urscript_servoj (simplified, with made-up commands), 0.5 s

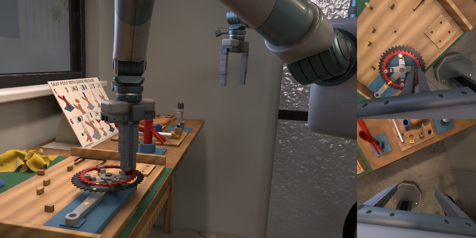R joints 111 32 -91 113 -69 93 -99, 510 -113 1087, 0 0 -100, 0 -100 0, 128. L joints -22 120 -6 124 99 -50 29, 419 490 896, 0 0 -100, -11 -99 0, 10. Torso joints 669. Camera -173 958 1158, 66 -73 -18, -73 -68 4
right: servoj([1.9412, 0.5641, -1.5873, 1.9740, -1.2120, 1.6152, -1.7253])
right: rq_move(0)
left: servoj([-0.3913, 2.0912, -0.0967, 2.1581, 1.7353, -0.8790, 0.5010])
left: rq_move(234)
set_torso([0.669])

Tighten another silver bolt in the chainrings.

left: servoj([-0.3868, 2.0077, -0.0317, 2.1549, 1.6910, -0.9812, -0.7461])
left: rq_move(254)
